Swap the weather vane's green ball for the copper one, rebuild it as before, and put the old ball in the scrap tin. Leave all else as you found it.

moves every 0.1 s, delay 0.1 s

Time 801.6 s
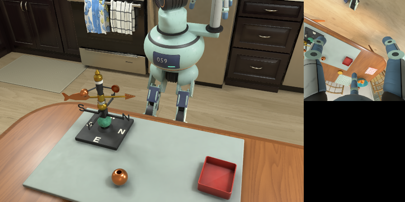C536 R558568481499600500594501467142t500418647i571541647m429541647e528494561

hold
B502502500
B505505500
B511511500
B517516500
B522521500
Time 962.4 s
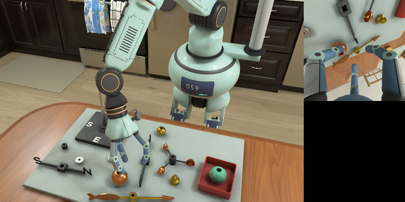C536 R484652382521590462545457422062t500461646i534520647m466520647e512536454

R488502500
R496504500
hold
hold
hold
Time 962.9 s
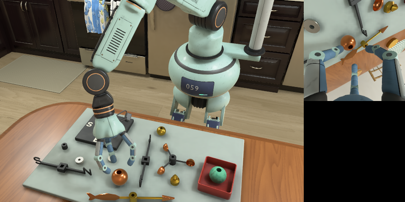C536 R477653383520589458539454420062t500461646i534520647m466520647e509539455

hold
R500506500
R501513500
R501522500
R502529500
R501524500
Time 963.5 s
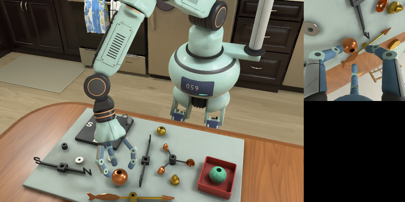C536 R477658383520589458539454420062t500461646i534520647m466520647e507542453

R501516501500501500500
R500508501
hold
hold
hold
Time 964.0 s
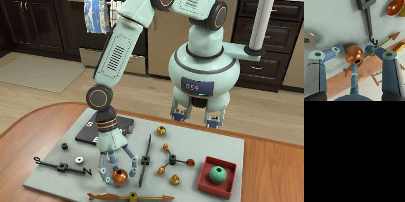C536 R478666383520589458538454420062t500461646i534520647m466520647e506547451

R500501500t500504500i496497500m504497500
R500502500
Rt500504500i496497500m504497500
Rt500504500i496497500m504497500
Rt500504500i496498500m504498500
Rt500504500i496498500m504498500
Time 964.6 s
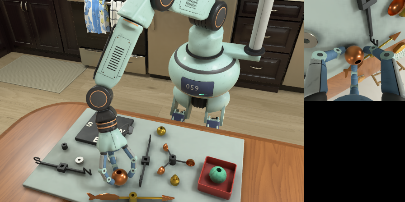C536 R478667383520589458538454420050t500467646i529516647m471516647e506547451

Rt500504500i499499500m501499500
Rt500507498i489494496m511494496
Rt500515494i478487490m522487490
Rt500522490i470483483m530483483
Ri471484484m529484484
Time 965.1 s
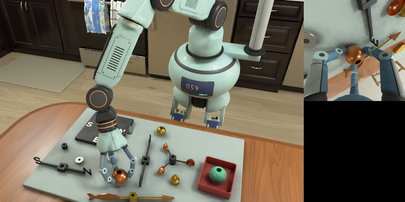C536 R478667383520589458538454420044t500470646i526515646m474515646e506547451

Ri472484485
R500499500
R500495500
R500488501
R499476504
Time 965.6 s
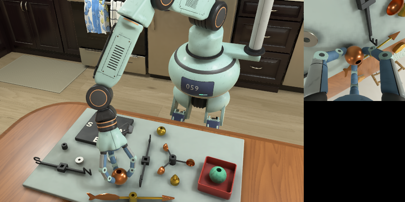C536 R478665383520589458538454420043t500471645i526515646m474515646e506547451

R497467510
R493461520
R490460529
R489459533
R489460534
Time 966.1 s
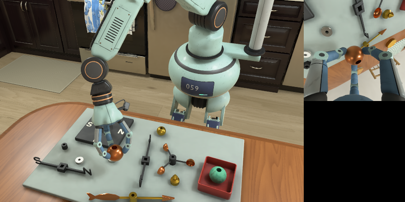C536 R474646393520589458538454420043t500471645i526515646m474515646e509533460

R489459534
R489459535
R489459534
R489459534
R488459534
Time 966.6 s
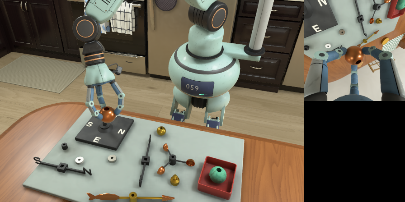C536 R469623412519589458538454420043t500471645i526515646m474515646e513517475

R488459534
R489460534
R489460534
R488468535
R488479535
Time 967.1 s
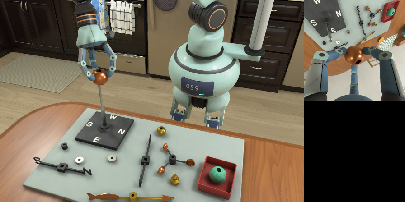C536 R463602431519589458538454420043t500471645i526515646m474515646e520506487

R489490530
R492498523
R496503512
R499504504
hold
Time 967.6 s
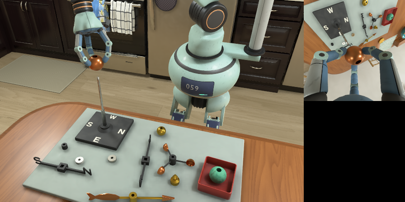C536 R458599443520589458538454420043t500471645i526515646m474515646e520504493

hold
hold
R500503500
R500505500
R500507500
R500508501
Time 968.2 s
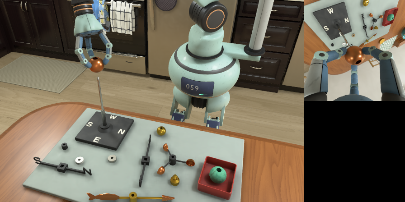C536 R458600443520589458538454420043t500471645i526515646m474515646e519505493

R500508501
R500508501
R500508500
R500507500
R500506500
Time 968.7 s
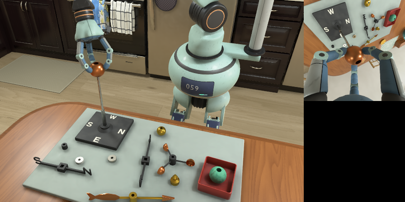C536 R458605443520589458538454420043t500471645i526515646m474515646e518506492

R500504500
R500503500
R500502500
R500501500
hold
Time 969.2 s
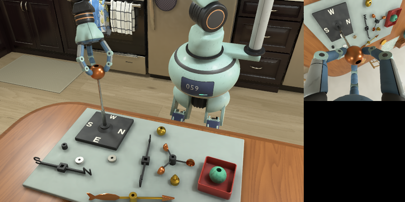C536 R458607443520589458538454420043t500471645i526515646m474515646e517507492

hold
R500506500
R500513500
R500521500
R500528500
R500532500
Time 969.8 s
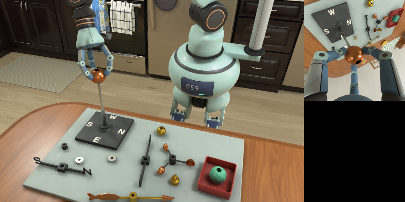C536 R458612443520589458538454420043t500471645i526515646m474515646e514508491

R500532500
R500533500
R500532500
R500533501
R500532501
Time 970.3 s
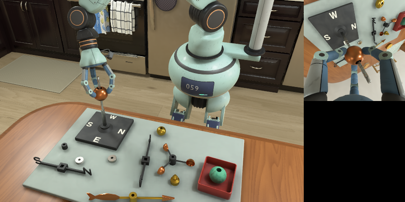C536 R458630443520589458538454420043t500471645i526515646m474515646e506515487

R500533501
R500533500
R500533501
R500532501
R500529501
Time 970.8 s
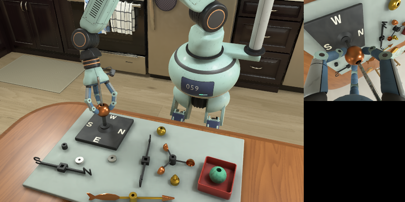C536 R458649443520588458538453420043t500471645i526515646m474515646e497525484

R500524501
R500515501
R500508501
hold
R500501501
